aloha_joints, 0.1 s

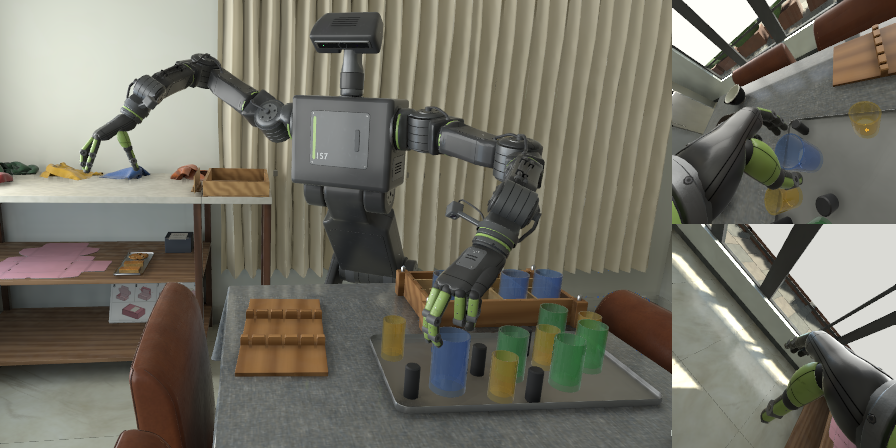R joints 31 120 -37 119 78 -55 63, 356 -524 1007, 0 0 -100, 78 -63 0, 96, tips 15 -12 123, 21 106 124, 4 106 125, -13 107 122, -28 104 102. L joints 80 52 -87 53 110 -51 -38, 622 409 859, 0 0 -100, -87 49 0, 71, tips 15 -4 124, 24 -90 125, 6 -89 125, -10 -40 66, -21 -39 59. Torso joints 373. Base. Camera 1437 520 1219, -91 -35 -24, -37 93 4
[1.396, 0.908, -1.521, 0.921, 1.919, -0.893, -0.661, 0.74, 0.015, -0.004, 0.124, 0.024, -0.090, 0.125, 0.006, -0.089, 0.125, -0.010, -0.040, 0.066, -0.021, -0.039, 0.059, 0.542, 2.088, -0.642, 2.080, 1.358, -0.956, 1.099, 1.00, 0.015, -0.012, 0.123, 0.021, 0.106, 0.124, 0.004, 0.106, 0.125, -0.013, 0.107, 0.122, -0.028, 0.104, 0.102, 0.373, 0.000, 0.000, 0.000]

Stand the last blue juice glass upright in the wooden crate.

[1.371, 0.903, -1.513, 0.912, 1.922, -0.875, -0.675, 0.74, 0.015, -0.003, 0.124, 0.024, -0.090, 0.125, 0.006, -0.090, 0.125, -0.010, -0.040, 0.066, -0.021, -0.039, 0.060, 0.542, 2.088, -0.642, 2.080, 1.358, -0.956, 1.099, 1.00, 0.015, -0.012, 0.123, 0.021, 0.106, 0.124, 0.004, 0.106, 0.125, -0.013, 0.107, 0.122, -0.028, 0.104, 0.102, 0.373, 0.000, 0.000, 0.000]
